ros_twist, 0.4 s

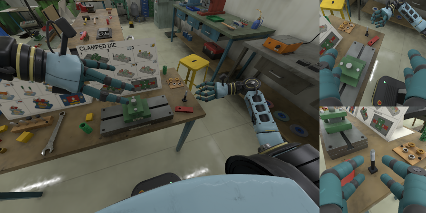R 468 -348 90, 48 80 -37, 86 -51 0, 28, tips 19 -22 131, 19 23 131, -19 22 131, -19 -23 131. L 381 25 313, 19 -77 -60, -94 -33 12, 112, tips 19 66 131, 19 -66 131, -19 -66 131, -19 66 131. Base. Camera 125 -22 503, 59 -17 -79, -28 -96 0

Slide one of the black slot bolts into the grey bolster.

right_twist: {linear: {x: 0.025, y: 0.044, z: -0.029}, angular: {x: 0.00, y: 0.00, z: -0.02}}
right_gripper: {position: 0.028}
right_thumb: {thumb_x: 0.000, thumb_y: 0.000, thumb_z: 0.000}
right_index: {index_x: 0.000, index_y: 0.000, index_z: 0.000}
right_middle: {middle_x: 0.000, middle_y: 0.000, middle_z: 0.000}
right_ring: {ring_x: 0.000, ring_y: 0.000, ring_z: 0.000}
left_twist: {linear: {x: 0.000, y: 0.000, z: 0.000}, angular: {x: 0.00, y: 0.00, z: 0.00}}
left_gripper: {position: 0.112}
left_thumb: {thumb_x: 0.000, thumb_y: 0.000, thumb_z: 0.000}
left_index: {index_x: 0.000, index_y: 0.000, index_z: 0.000}
left_middle: {middle_x: 0.000, middle_y: 0.000, middle_z: 0.000}
left_ring: {ring_x: 0.000, ring_y: 0.000, ring_z: 0.000}
cmd_vel: {linear: {x: 0.000, y: 0.000}, angular: {z: 0.000}}
